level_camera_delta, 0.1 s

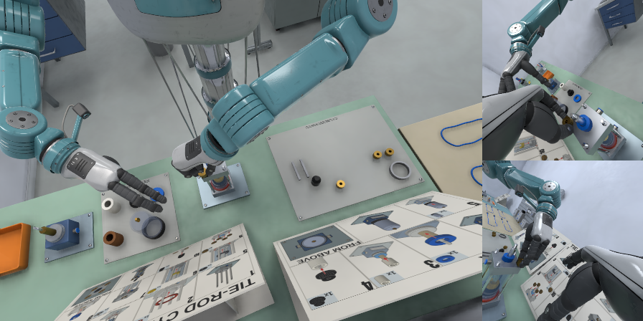R -236 465 169, 46 88 -11, 71 -44 -55, 96, tips 15 -12 123, 21 106 124, 4 106 125. L -133 501 220, 0 100 0, 99 0 11, 4, tips 15 -35 124, 15 -63 125, 7 -44 63. Base. Camera 669, -9 90 43, 99 10 0

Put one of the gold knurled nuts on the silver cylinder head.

R500500500t500500500i500500500m500500500 L500500500500500500502t500501500i500499500m500500500 B500500500
